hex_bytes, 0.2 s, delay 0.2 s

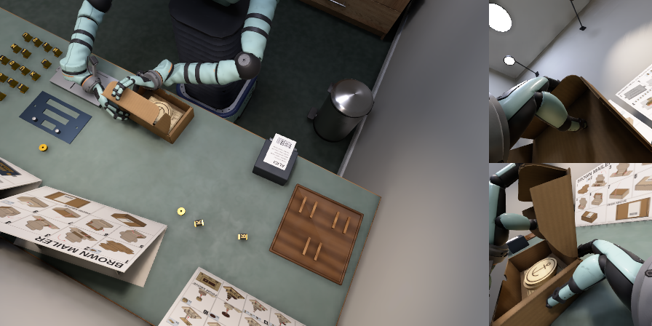R -333 970 569, 91 42 4, 5 -1 -100, 81, tips 13 -11 103, 18 83 106, 3 90 105. L -314 853 513, -54 18 -82, 10 98 15, 53, tips 13 -10 105, 16 -79 103, 3 -72 105. Base. Camera 1022, 8 93 35, 100 -8 0

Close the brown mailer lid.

80080080080080080000080080080080081F7FA80080080080B8177B276E80080066280080080080A829804805813808800800800
